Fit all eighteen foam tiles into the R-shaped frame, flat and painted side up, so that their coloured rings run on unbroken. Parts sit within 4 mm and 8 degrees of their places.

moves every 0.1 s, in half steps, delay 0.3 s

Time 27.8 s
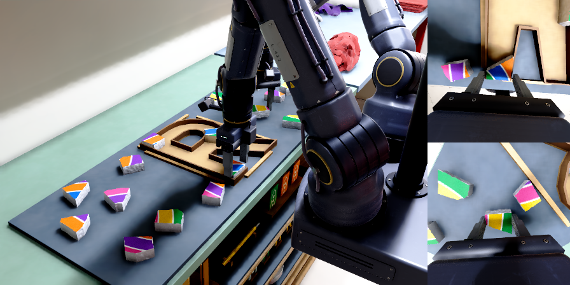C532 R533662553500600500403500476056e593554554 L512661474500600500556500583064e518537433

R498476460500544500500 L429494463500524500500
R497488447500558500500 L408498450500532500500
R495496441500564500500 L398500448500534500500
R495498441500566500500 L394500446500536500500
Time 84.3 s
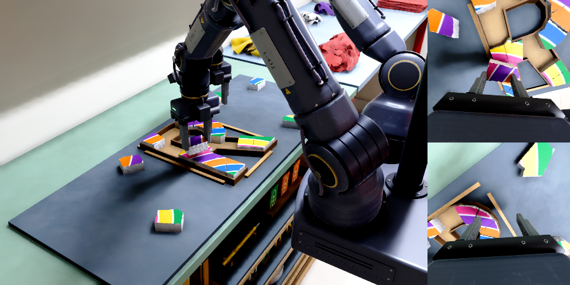C532 R497656545500600500586500550079e562554533 L487652483500600500584500554053e512540431

R514516591500432500500 L455504601503580500500
R510520568500448500500 L458508596503576500500
R506518542501466502500 L464516581501566502500
R504514520501482502500 L471522564501554502500
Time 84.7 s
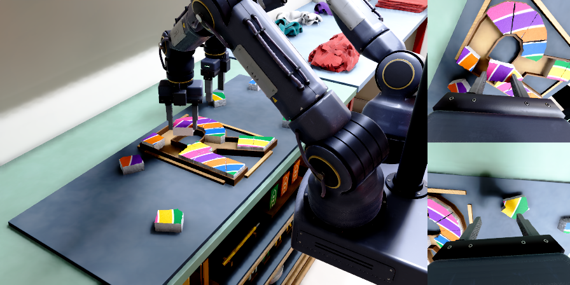C532 R500658570500600500537500593079e566562545 L476652508501600499599499490053e503553443

R504506505 L481518540501534502500
R502500499 L491512518501516502500
L500504506
L500500500
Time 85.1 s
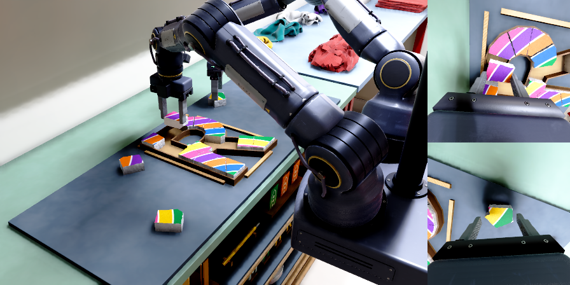C532 R501662579500600500516500599079e567569551 L469656524501600499585499447053e498569455

hold
hold
hold
hold
R499498496 L502498496
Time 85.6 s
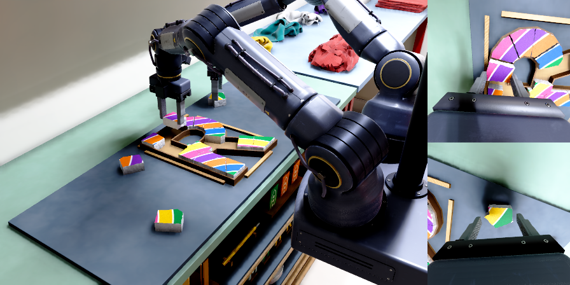C532 R501662579500600500516500599079e567569551 L468657526500600500583500444053e498572458

hold
hold
L500498497
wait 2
L502500496
R500502497 L502506496
R502506499 L500510497
R502508499 L502510499500502500500
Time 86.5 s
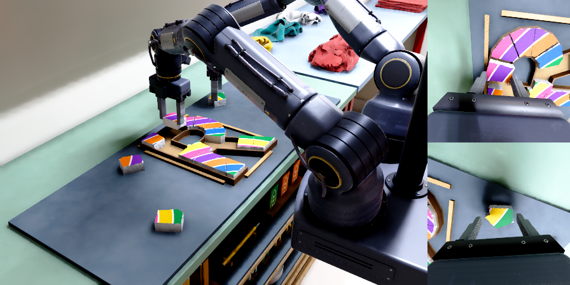C532 R501662578500600500516500599079e567569551 L468657526500600500583500444053e498572458

R502508499 L503508500
R500510497 L504508499
R502510499 L503508497
R502506499 L502510499
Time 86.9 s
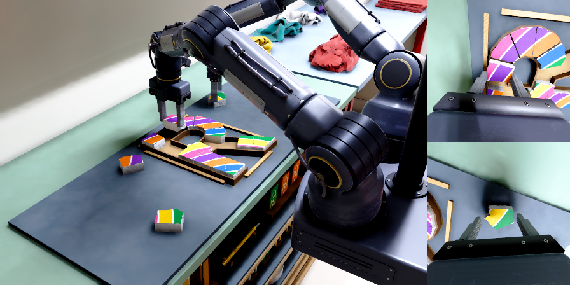C532 R501663578500600500516500599079e566569551 L468659525500600500583500444053e498573458

R503502497502500499483 L502510499
L500508497
L500508497
L502508499
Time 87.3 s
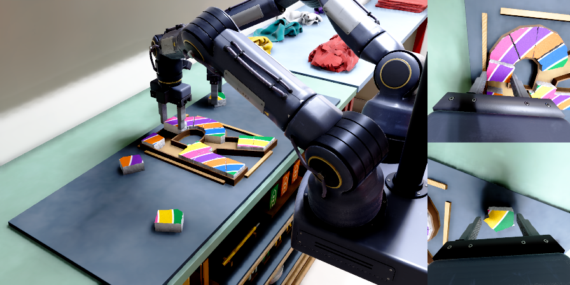C532 R501665578500600500516500599079e566570551 L468661526500600500582500443053e498574458

R500498497 L502508499500500500510
L502506499500500500509
L500502497
hold
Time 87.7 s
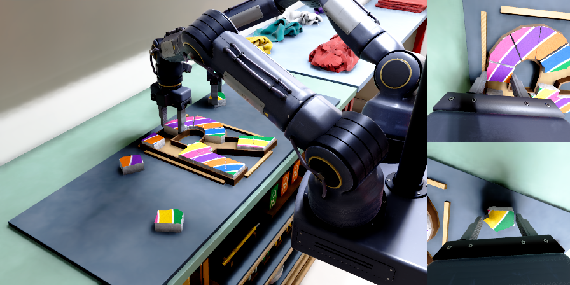C532 R501665578500600500516500599068e566570551 L468663526500600500582500443053e497575459

R500498497500500500496
hold
hold
R502476499 L502476499
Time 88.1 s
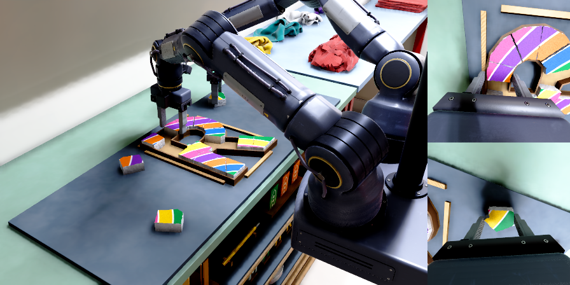C532 R501665578500600500516500599066e566570551 L468664526500600500582500443062e497576459

R502452496 L500456497501500502503
R501440489500496500500 L499456493501498502500
R500442479500492500500 L496470485502492499500
R498458452500478500500 L485486470502480499500
R498474420500464500500 L474496454500468500500
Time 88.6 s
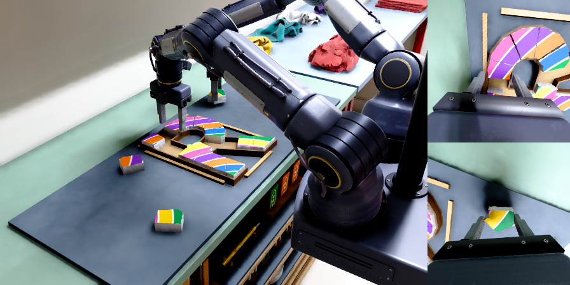C532 R501661578500600500516500599066e567568550 L468660526500600500582500443062e498573458

R496488399500456500500 L466498442500460500500
R494494385500450500500e500478482 L463498432500454500500
R495498383500448500500 L463498432500454500500
R496498380500446500500 L460498431500452500500
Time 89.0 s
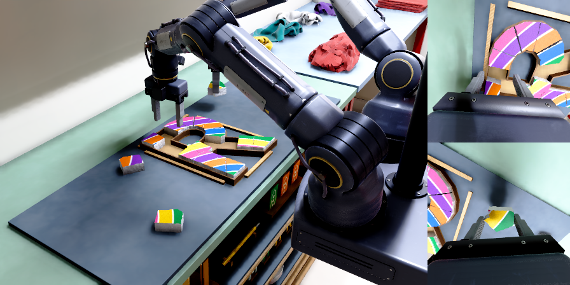C532 R500652568500600500501500600066e569561546 L465656520500600500590500455065e497569453

R497498382499448498500 L462498433500452500500
R496500380499448498500 L463500432500454500500
R495504383498448501500 L464504433500454500500
R496508388500448500500 L464508436500454500500
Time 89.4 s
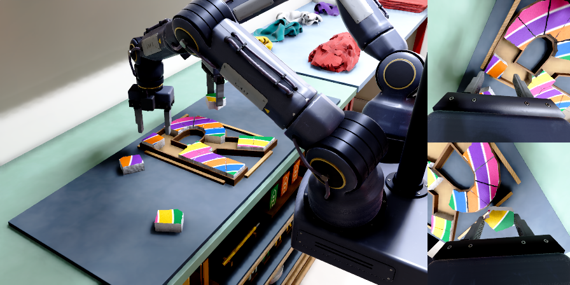C532 R499651543500600501462499593066e569555541 L456656506500600501599500489065e494564445

R498516402500456500500 L469516445500460500500
R498520423498466501500 L475520455499470498500
R500520453498478501500 L487520472500482500500
R500514479500490500500 L494514487500492500500
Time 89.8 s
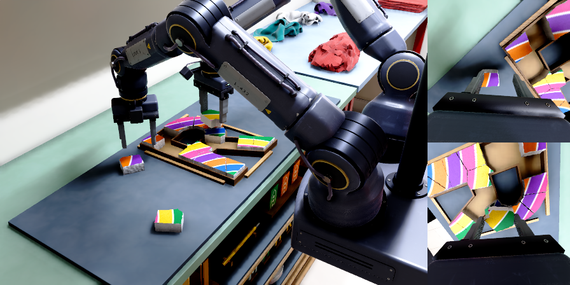C532 R498652518500600500429500570066e563554535 L448657491500600501597500525065e492561438

R504506492 L500506494
R503500497
hold
hold
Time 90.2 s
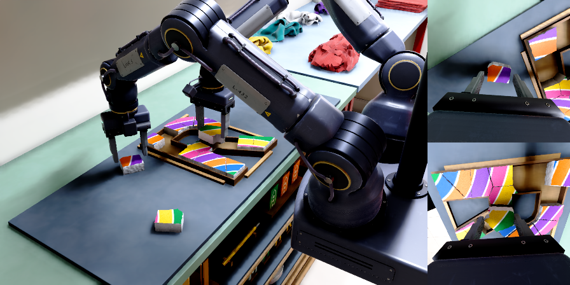C532 R497656506500600500417500556066e559556531 L444662485500600501592500540065e490562435

hold
L501498502
R501500502 L503498503
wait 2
R503498500
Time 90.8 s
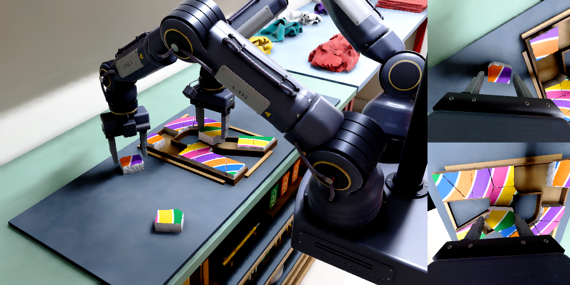C532 R497657506500600500417500556066e559556531 L444662485500600500592500540065e490562435

hold
R503500500
R503504500 L503502500
R500508500 L503504500
R500510500 L502506499
R500510503 L502508499
